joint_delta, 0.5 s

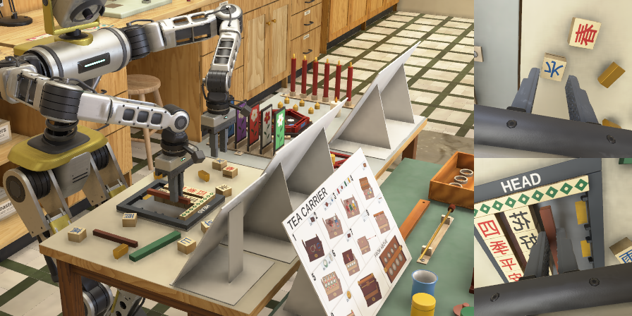R joints 96 21 -112 95 -85 70 66, 434 -61 52, 0 0 -100, 10 -99 0, 11. L joints 107 56 -124 123 -93 68 67, 356 227 57, 0 0 -100, 3 -100 0, 35. Torso joints 378. Base. Camera 1509 -1317 879, -53 75 -40, 82 58 0

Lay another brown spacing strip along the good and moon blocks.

R481495491488484485498496 L501500500500501501500500 B500500500
